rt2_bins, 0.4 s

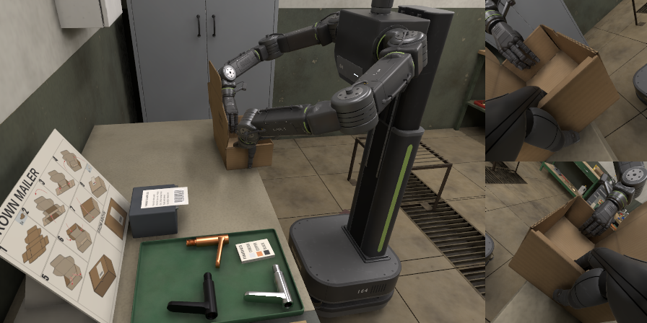R 506 -122 837, 0 0 -100, -2 100 0, 24, tips 16 34 105, 20 70 108, 3 71 105, -13 71 103, -24 85 87. L 493 126 815, -2 7 -100, -4 100 7, 5, tips 14 -30 105, 17 -47 104, 4 -48 104, -10 -49 102, -24 -46 92. Base. Camera 704 1085 1398, -17 -85 -51, -98 18 2

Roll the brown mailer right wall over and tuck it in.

0 128 130 123 131 128 129 229 128 129 127 128 129 128 128 127 129 128 125 128 128 128 128 128 128 128 128 128 128 254 128 128 128 128 128 128 128 128 128 128 128 128 128 128 128 128 128 128
